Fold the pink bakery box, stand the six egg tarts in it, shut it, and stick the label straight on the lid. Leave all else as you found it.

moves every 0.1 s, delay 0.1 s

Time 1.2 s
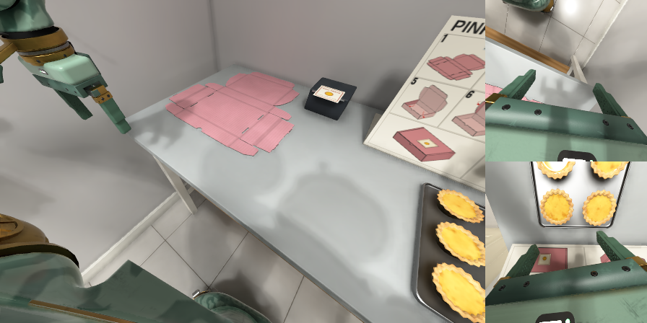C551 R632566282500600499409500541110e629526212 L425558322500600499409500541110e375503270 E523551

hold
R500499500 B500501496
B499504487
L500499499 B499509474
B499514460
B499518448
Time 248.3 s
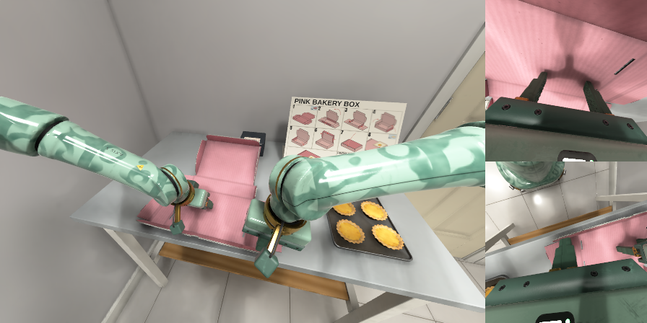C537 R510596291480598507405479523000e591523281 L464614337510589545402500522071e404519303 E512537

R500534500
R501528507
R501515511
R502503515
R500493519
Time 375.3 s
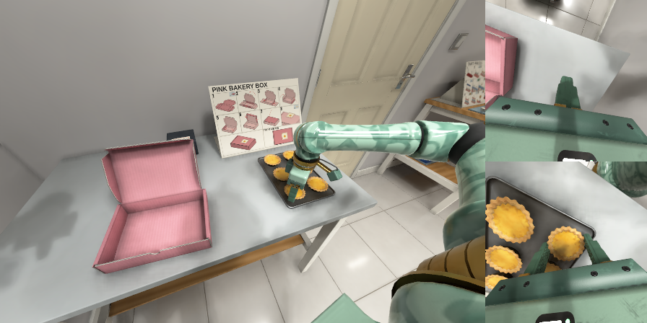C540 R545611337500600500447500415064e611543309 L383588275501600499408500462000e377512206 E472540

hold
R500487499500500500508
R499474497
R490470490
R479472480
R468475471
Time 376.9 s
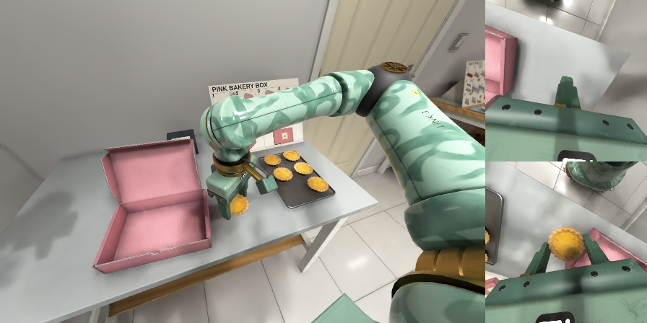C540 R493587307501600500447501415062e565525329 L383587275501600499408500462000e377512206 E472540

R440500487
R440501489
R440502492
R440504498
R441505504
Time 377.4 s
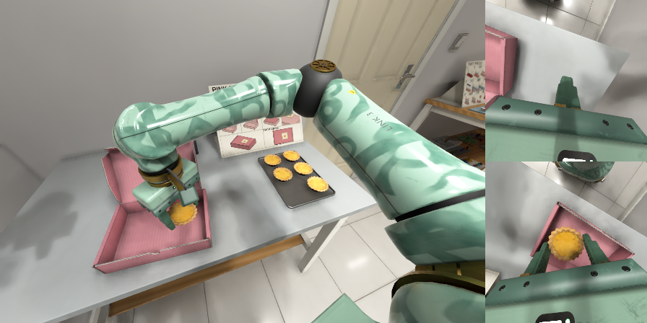C540 R463588302501600500447500415062e533524326 L383587275501600499408500462000e377512206 E472540

R441508511
R442509516
R443511518
R446510517
R465507511
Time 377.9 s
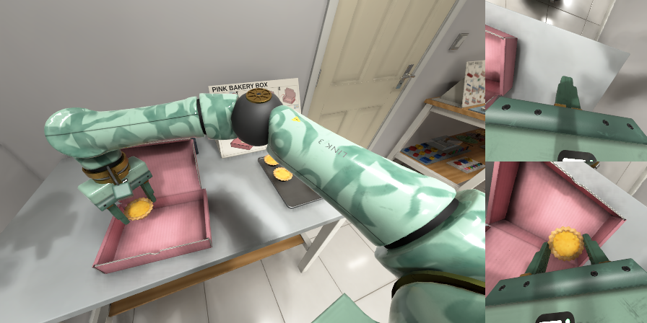C540 R433592309501600499447500415062e508532314 L383587275501600499408500462000e377512206 E472540

R486503505
hold
hold
hold
hold
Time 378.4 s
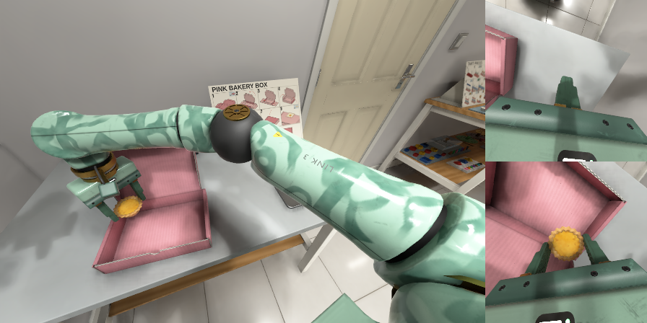C540 R427594311500600500447500415062e499535307 L383587275501600499408500462000e377512206 E472540

hold
hold
R500500500
hold
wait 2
R500511500
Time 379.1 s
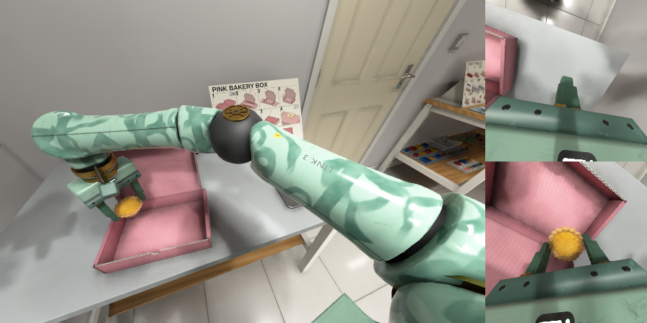C540 R427594311500600500447500415062e499536307 L383587275501600499408500462000e377512206 E472540

R500523500
R499528500
R499524501
R498520501
R498517500
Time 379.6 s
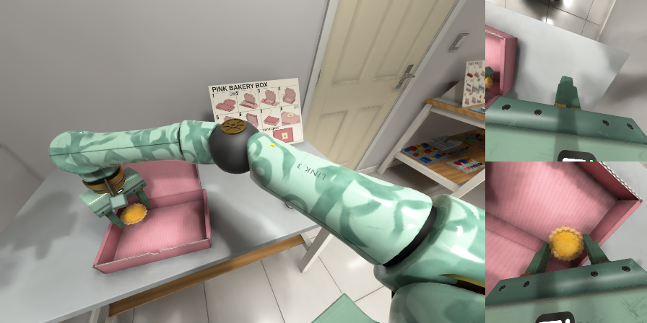C540 R426604311500600500447500415062e498542306 L383587275501600499408500462000e377512206 E472540

R498514500
R500512500
hold
R501502500500500500511
hold
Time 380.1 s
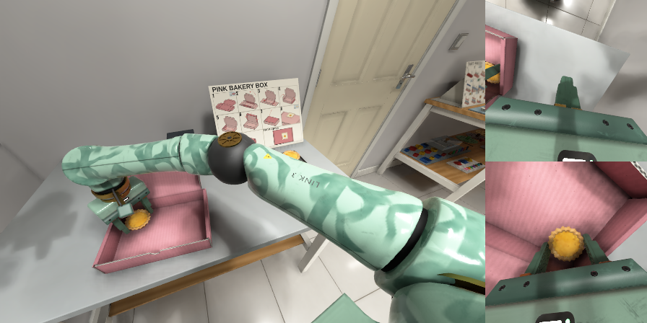C540 R426611312500600500447500415062e497546305 L383587275501600499408500462000e377512206 E472540

hold
hold
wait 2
R500490500
R501479499
R505466498
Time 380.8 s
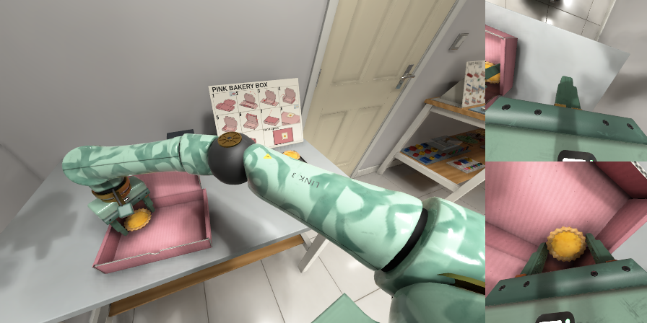C540 R426610312500600500447500415073e497546305 L383587275501600499408500462000e377512206 E472540

R512460497
R529468495
R545480493500500500500
R556488493
R558490493500500500503
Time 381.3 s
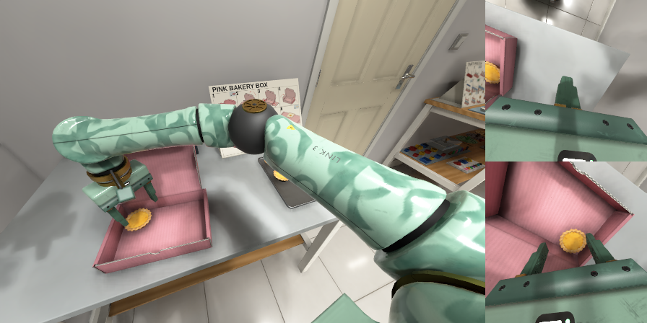C540 R436595310500600501447500415073e509535315 L383587275501600499408501462000e377512206 E472540

R558492496
R557493500499500499500
R556495507
R556497512
R555499517
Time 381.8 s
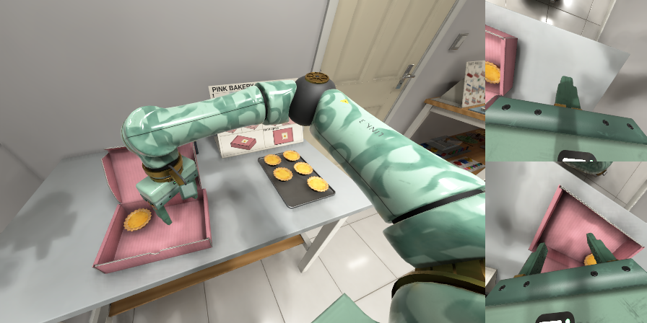C540 R465591309499600501447500415076e536528327 L383587275501600499408501462000e377512206 E472540

R555499520
R555500522
R555500522
R555500522
R555501522500500499503
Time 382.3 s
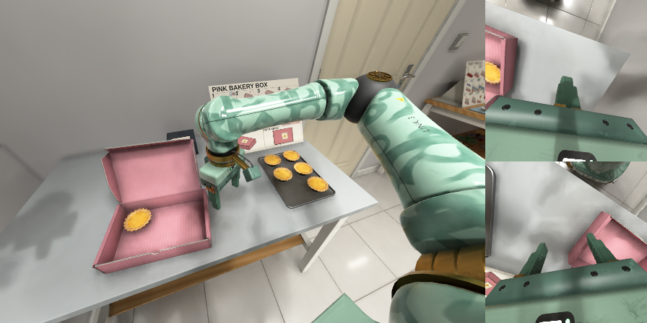C540 R493590319499600500447500415076e565529329 L383587275501600499408501462000e377512206 E472540

R552503525
R550504528
R546507532
R543510536
R539512541
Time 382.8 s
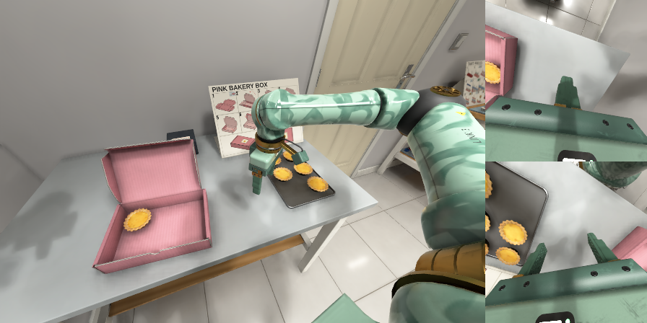C540 R519592333499600500447499415079e591534322 L383587275501600499408501462000e377512206 E472540

R537513543
R535513544
R533513541
R521509526
R509503511
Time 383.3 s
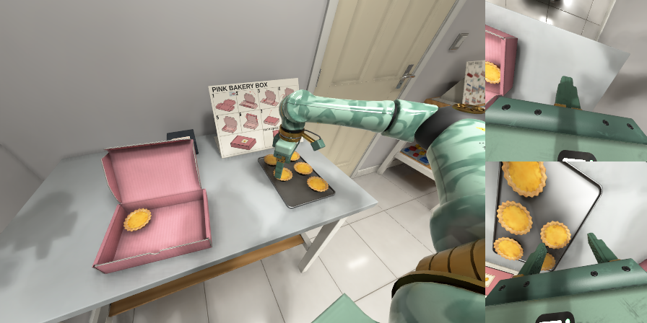C540 R537599354499600499447499415079e600540317 L383587275501600499408500462000e377512206 E472540

hold
hold
hold
hold
R499512501
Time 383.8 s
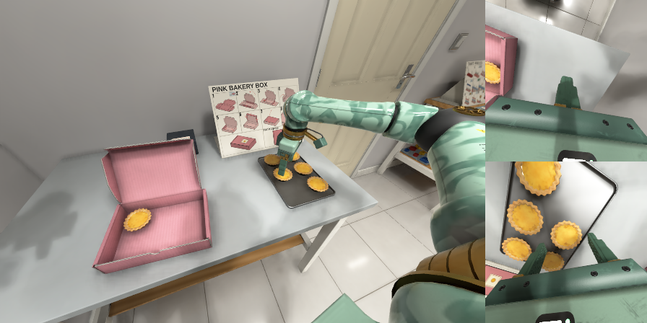C540 R540600357500600500447500415079e600540317 L383587275501600499408500462000e377512206 E472540

R499523502500500500497
R500527502
R500522501500500500497
R500513500
R500505499500500500497
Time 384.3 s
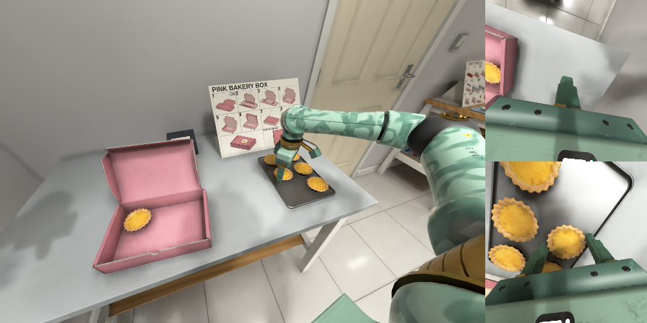C540 R539610358500600499447500415073e599544318 L383587275501600499408500462000e377512206 E472540

hold
R500500499501500500497
hold
hold
hold
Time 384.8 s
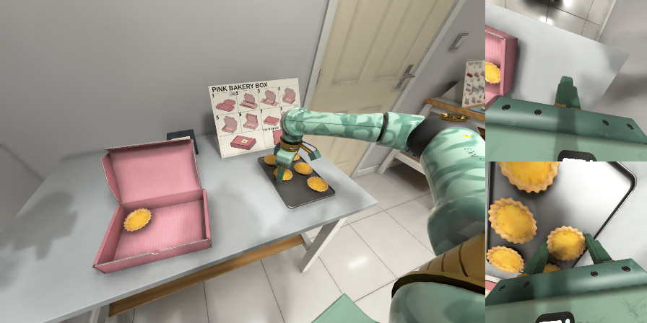C540 R539611358500600501447500415068e599544318 L383587275501600499408500462000e377512206 E472540

R500500500500500500497
R500499500500500500496
R500499500500500500508
hold
R500499499500500500508
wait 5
R501487500500500500508
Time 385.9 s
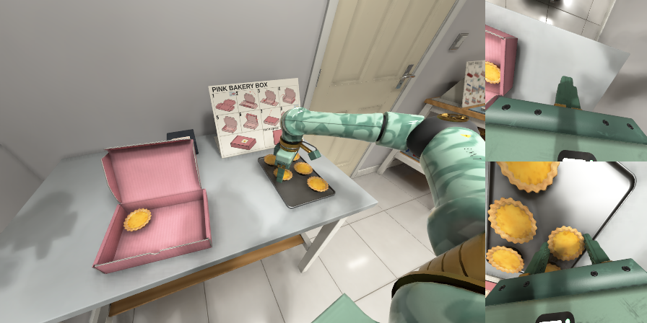C540 R539610358500600500447500415064e599544318 L383587275501600499408500462000e377512206 E472540

R499475498
R493469488
R486472476
R479474465
R473475458
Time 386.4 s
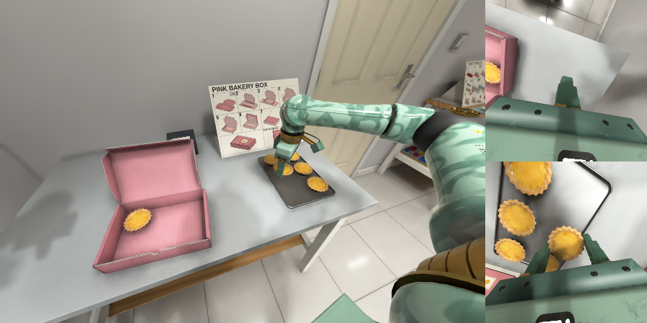C540 R536600353500600501447501415063e600541317 L383587275501600499408500462000e377512206 E472540

R469477455e487484507
R465481456e481481510
R461485460e471483514
R456489465
R451494469
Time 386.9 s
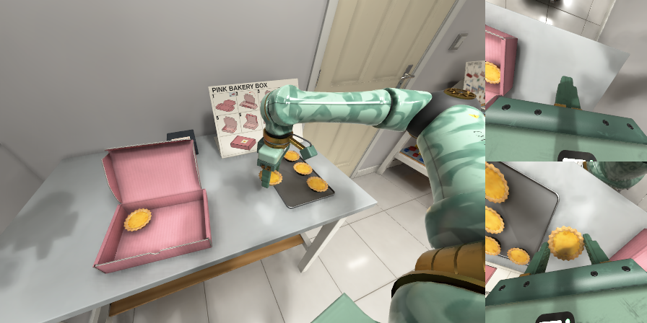C540 R520589332500600501447501415063e591533322 L383588275501600499408500462000e377512207 E472540

R447497472
R445499474
R445500475
R444501476
R444501479
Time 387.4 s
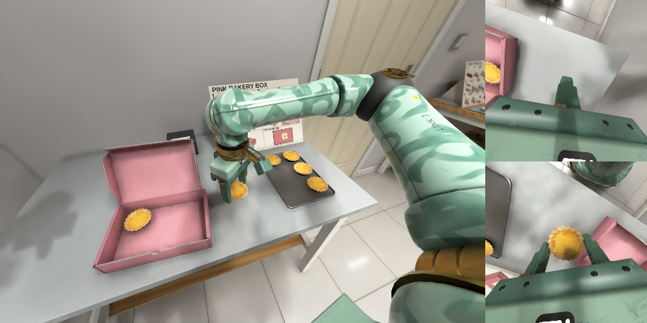C540 R493588318501600500447501415063e564527329 L383588275501600499408500462000e377512206 E472540

R444503484
R444505491
R442508498
R441510504500500502508
R441511508
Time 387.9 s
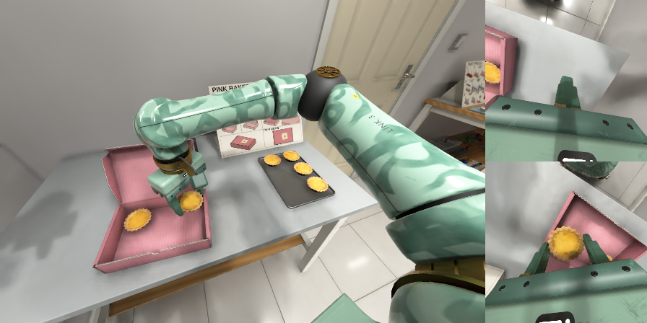C540 R464590312501600500447501415063e534527327 L383588275501600499408500462000e377512206 E472540

R445510509
R465507505
R487503502
R499500501
R501499501500500500500
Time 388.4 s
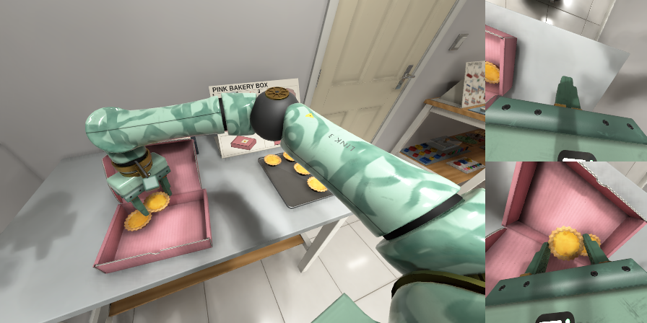C540 R443594315500600500447500415062e516533320 L383588275501600499408500462000e377512206 E472540

R500500500
hold
hold
hold
R500511500
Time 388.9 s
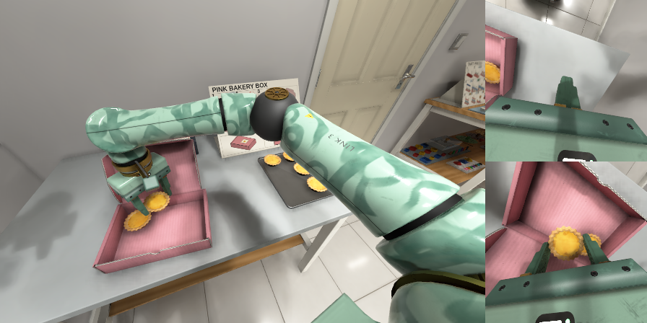C540 R443594315500600500447500415062e516533320 L383588275501600499408500462000e377512206 E472540

R500523501
R500527501500499500500
R500523501
R500520501
R500518501
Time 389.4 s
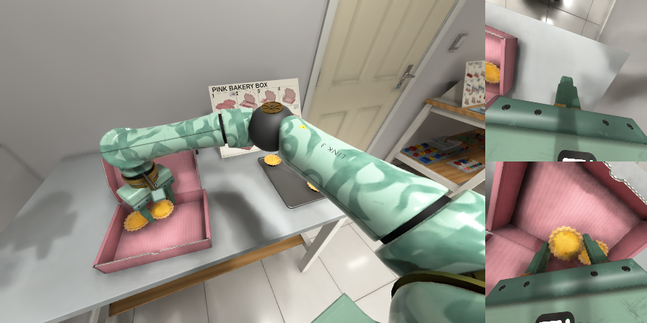C540 R443605316500600500448500415062e515539320 L383588275501600499408500462000e377512206 E472540

R500515502
R500512501
R501506500
R501502499500500500511
hold
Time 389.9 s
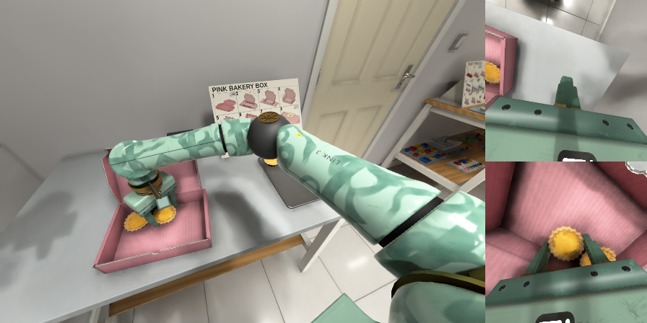C540 R443611316500600500448500415064e515544320 L383588275501600499408500462000e377512206 E472540

hold
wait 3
R500489499
R501478499
R504465498500502500500
R511459498500504500500
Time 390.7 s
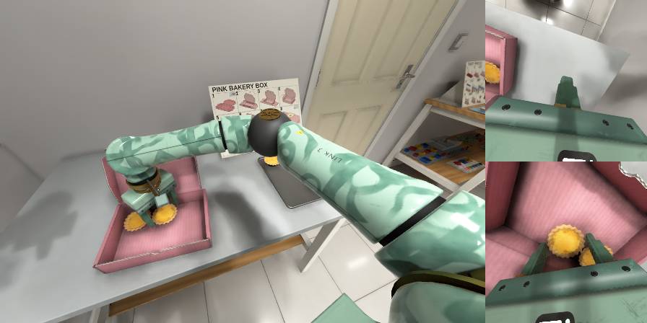C540 R443607316500600500448500415073e515541320 L383588275501600499408500462000e377512206 E472540

R528462499500510500500
R545472501500517500503
R554478503500521500500
R556480505499522500500
R555483508499522500500
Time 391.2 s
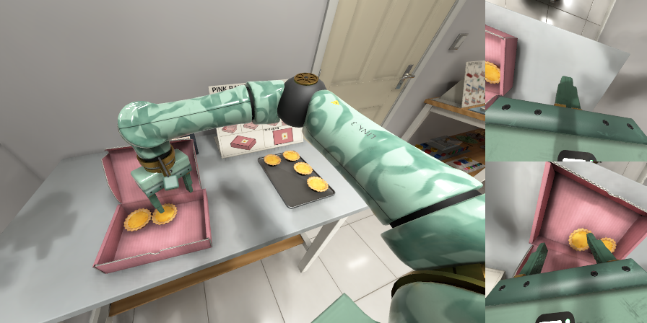C540 R459591316499600501431500428076e531527326 L383588275501600499408501462000e377512206 E472540

R554487514499522499500
R553491521499522499500
R552495526499522499500
R550498531500522499500
R550499534500522499500
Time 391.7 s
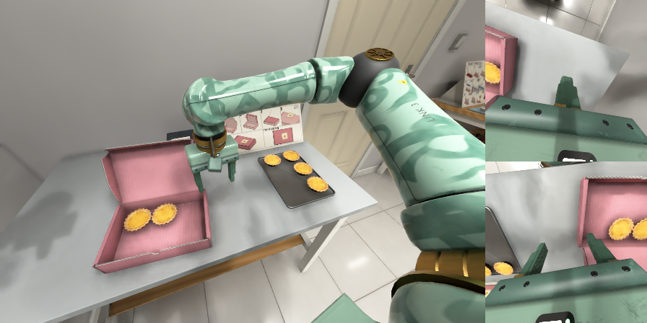C540 R486585325499600500409499459076e559520328 L383588275501600499408501462000e377512206 E472540

R550500535500522499500
R549500535500522500503
R546503536500522500500
R542506538500521499500
R536510541500521499500
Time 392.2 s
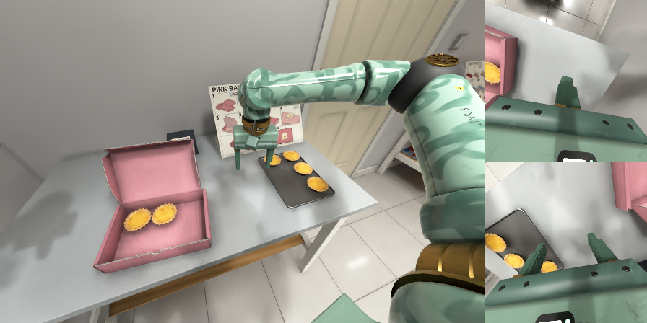C540 R511585342499600500400499497079e581522324 L383588275501600499408501462000e377512206 E472540

R531515543500521500500
R526519546500522500500
R523523548501522500500
R520525550501521499500
R518524546501520500500
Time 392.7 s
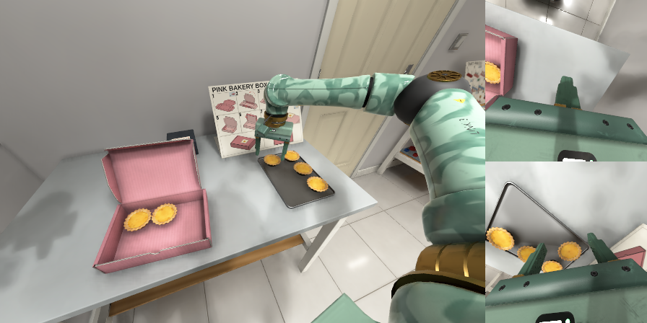C540 R527593365500600499406500535079e586528324 L383588275501600499408500462000e377512206 E472540

R511515529501513500500
R504505511
hold
hold
R500500500
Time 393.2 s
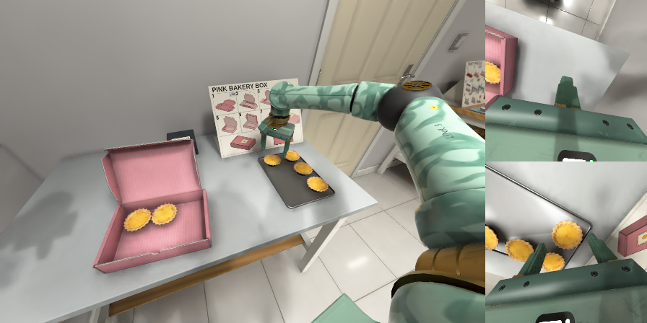C540 R532600378500600500415500552079e581532326 L383588275501600499408500462000e377512206 E472540

hold
R500506501
R500517502
R500525502500500500497
R501526501500500500496
